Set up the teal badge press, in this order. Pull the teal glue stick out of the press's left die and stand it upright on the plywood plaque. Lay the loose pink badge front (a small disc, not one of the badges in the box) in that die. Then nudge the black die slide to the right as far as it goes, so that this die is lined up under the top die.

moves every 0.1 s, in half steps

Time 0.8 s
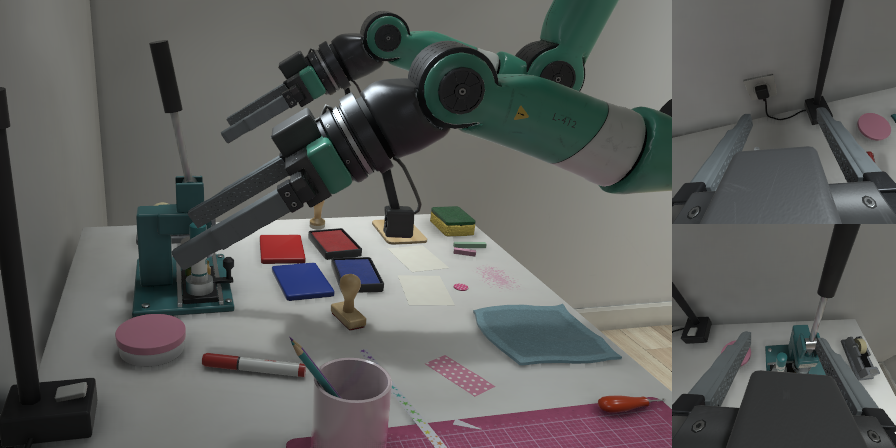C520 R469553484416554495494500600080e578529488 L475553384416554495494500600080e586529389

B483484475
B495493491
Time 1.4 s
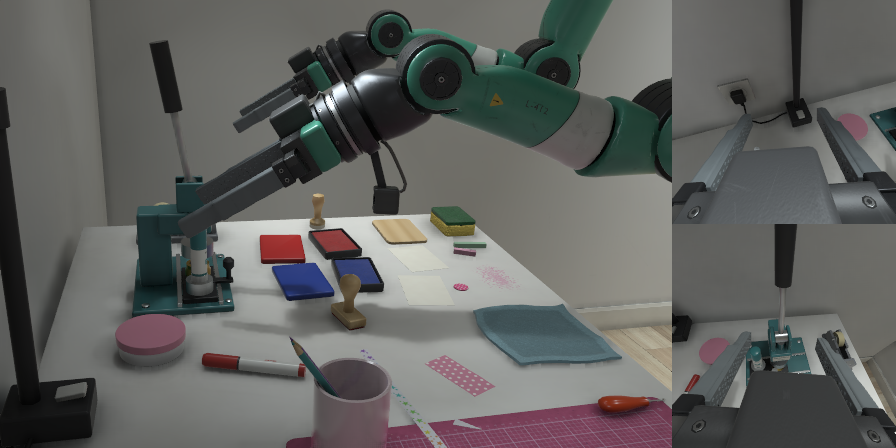C520 R468553498416554497496500600080e581529500 L471553398416554497497500600080e584529400

B524455501
B527449502
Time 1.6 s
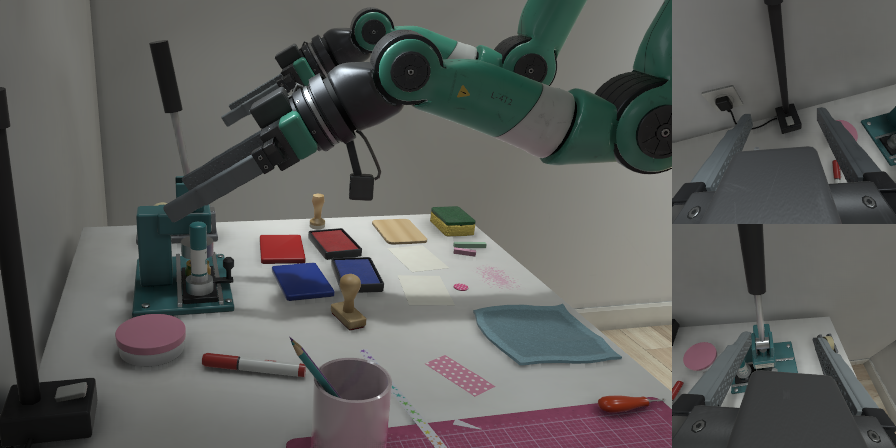C520 R462553507416554497496500600080e575529509 L465553408416554497496500600080e579529409

B529444503
B530442503
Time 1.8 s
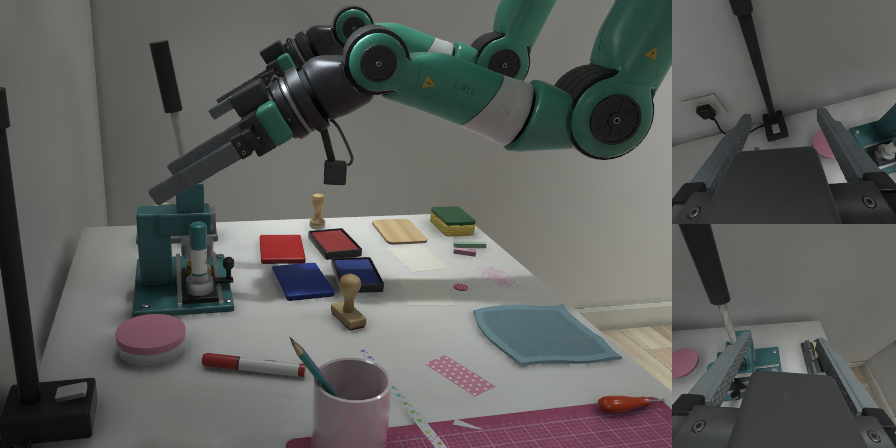C520 R454553519416554497496500600080e568529521 L459553419416554496496500600080e572529421

B531441502
B530443502
